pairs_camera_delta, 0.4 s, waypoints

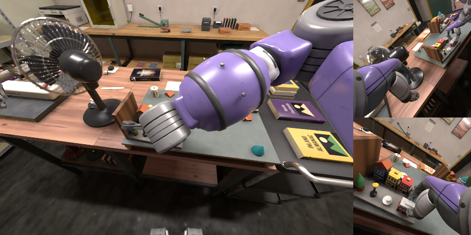R -18 55 421, -6 62 78, 26 -75 61, 20, tips 14 28 124, 24 62 126, 6 63 125, -10 42 56. L -431 -21 263, 0 66 75, -49 66 -58, 29, tips 15 -24 124, 24 -68 125, 6 -70 125, -10 -40 66. Base. Head 0 49. Camera 466, 0 -66 -75

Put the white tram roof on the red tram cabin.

R: position x=+0 y=+7 z=+8 grip=-15 thumb thumb_x=+4 thumb_y=+28 thumb_z=-10 index index_x=-2 index_y=-15 index_z=-6 middle middle_x=-1 middle_y=-13 middle_z=-6 ring ring_x=+0 ring_y=+1 ring_z=+0 | L: position x=+0 y=+0 z=+0 grip=-1 thumb thumb_x=+0 thumb_y=+0 thumb_z=+0 index index_x=+0 index_y=+0 index_z=+0 middle middle_x=+0 middle_y=-1 middle_z=+0 ring ring_x=+0 ring_y=+0 ring_z=+0
